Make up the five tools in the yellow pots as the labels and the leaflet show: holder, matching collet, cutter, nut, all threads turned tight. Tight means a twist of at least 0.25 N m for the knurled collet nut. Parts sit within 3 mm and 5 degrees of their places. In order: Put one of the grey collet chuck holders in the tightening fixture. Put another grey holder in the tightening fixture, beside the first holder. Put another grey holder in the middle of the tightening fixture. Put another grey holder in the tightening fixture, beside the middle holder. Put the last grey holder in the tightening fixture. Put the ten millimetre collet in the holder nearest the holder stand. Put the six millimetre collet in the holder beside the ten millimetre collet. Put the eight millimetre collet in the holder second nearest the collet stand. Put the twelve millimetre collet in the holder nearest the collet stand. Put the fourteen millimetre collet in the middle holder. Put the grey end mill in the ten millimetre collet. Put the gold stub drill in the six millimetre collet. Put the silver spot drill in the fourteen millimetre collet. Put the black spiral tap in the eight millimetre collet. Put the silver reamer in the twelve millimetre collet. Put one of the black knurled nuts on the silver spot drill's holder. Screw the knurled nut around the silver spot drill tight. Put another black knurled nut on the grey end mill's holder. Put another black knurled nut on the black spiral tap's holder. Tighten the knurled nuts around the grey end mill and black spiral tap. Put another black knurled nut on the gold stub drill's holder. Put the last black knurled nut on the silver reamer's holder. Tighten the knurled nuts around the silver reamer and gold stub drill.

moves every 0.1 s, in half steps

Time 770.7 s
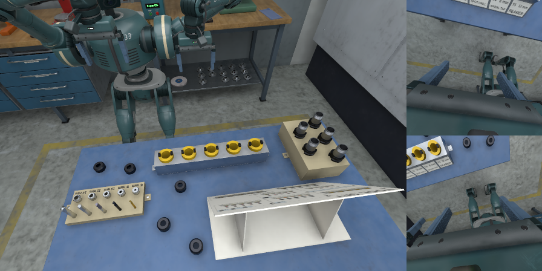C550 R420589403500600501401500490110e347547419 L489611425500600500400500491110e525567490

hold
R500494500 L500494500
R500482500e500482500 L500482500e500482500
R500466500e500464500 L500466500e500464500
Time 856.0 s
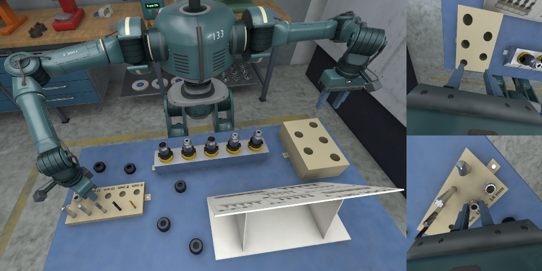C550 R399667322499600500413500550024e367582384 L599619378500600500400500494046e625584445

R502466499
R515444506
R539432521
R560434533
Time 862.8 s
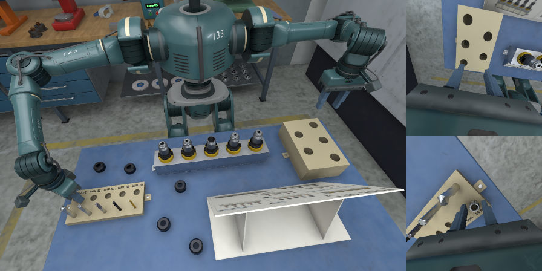C550 R386667320500600500408500538029e365584387 L599619378500600500400500494046e625584445

hold
hold
R501486502
R501462502
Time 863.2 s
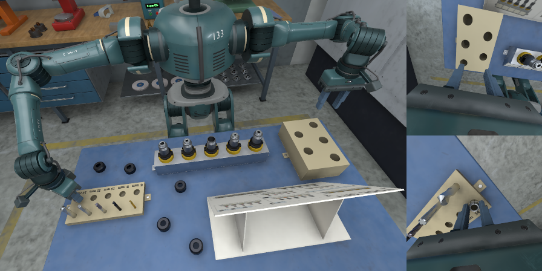C550 R387667321500600500408500538023e365584387 L599619378500600500400500494046e625584445

R507434502
R521416506
R541414514
R562424521
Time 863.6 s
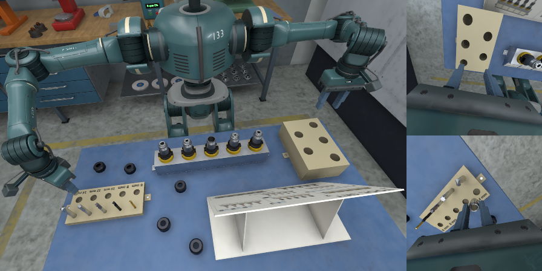C550 R391650322500600500408500538023e363582391 L599619378500600500400500494046e625584445

R579442528
R589458531500500500500
R596470533e512478479
R598474534
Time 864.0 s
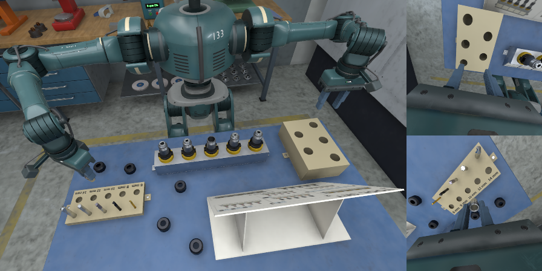C550 R409640329500600500408500538023e364579389 L599619378500600500400500494046e625584445

R598476534
R596480535
R596480533
R598478534
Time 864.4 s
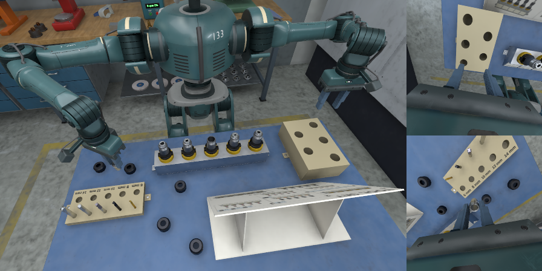C550 R430635336500600500408500538023e370574381 L599619378500600500400500494046e625584445

R600478534e545466447
R598480534
R596478533
R598478534
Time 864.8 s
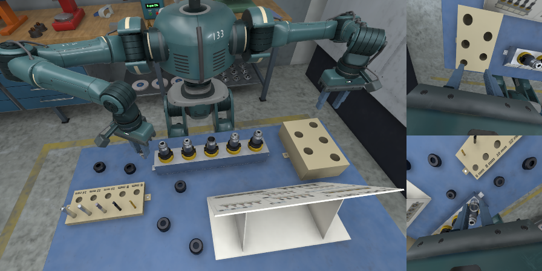C550 R449631343499600500408499538023e381567369 L599619378500600500400500494046e625584445

R598478534
R598480534e581464452
R596480535e587462458
R598478534
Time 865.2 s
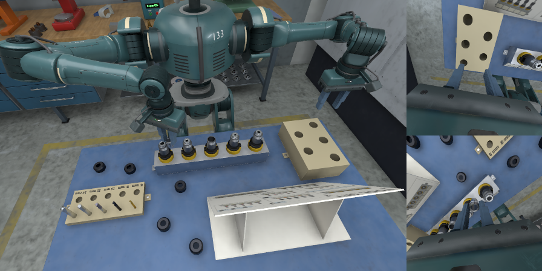C550 R470627351499600500408499538023e398560358 L599619378500600500400500494046e625584445

R598478534
R598484533
R594498534
R591516533e600492483
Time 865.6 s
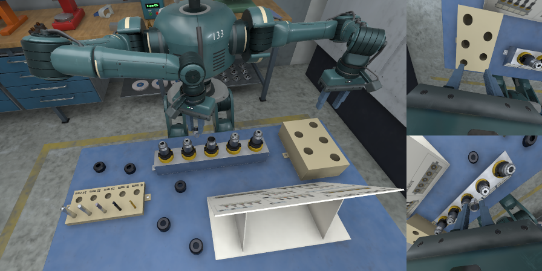C550 R493623359499600500408499538023e419556352 L599619378500600500400500494046e625584445

R569532523
R538538513
R512532504
hold
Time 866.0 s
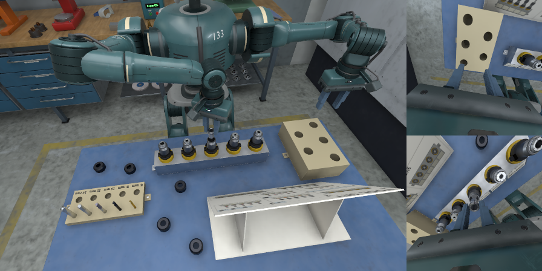C550 R503630363500600501408500538023e431557349 L599619378500600500400500494046e625584445

hold
R499500498498500501500
hold
hold
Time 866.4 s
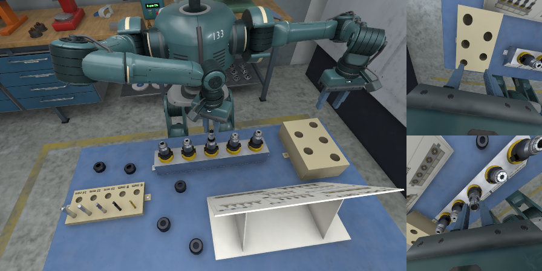C550 R503631363500600500408500538023e431557349 L599619378500600500400500494046e625584445

hold
R500516500
R500532500
R500536500
